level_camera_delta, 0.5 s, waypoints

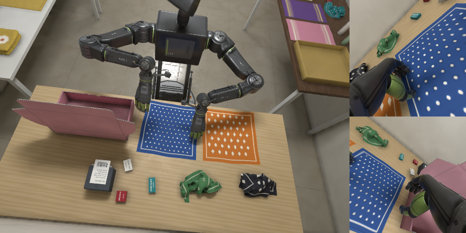R -54 904 488, 2 100 0, -14 0 -99, 50, tips 15 15 124, 21 79 125, 4 80 125, -12 80 122, -28 82 109. L 212 1065 410, 1 100 0, 13 0 99, 50, tips 15 -14 124, 21 -79 125, 4 -80 125, -12 -80 122, -27 -81 110. Base. Camera 1082, 9 90 42, 100 -10 0

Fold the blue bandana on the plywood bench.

R496612459499500503499t500500500i500500500r500500500 L500500500500500500499t500500500i500500500r500500500 B500500500
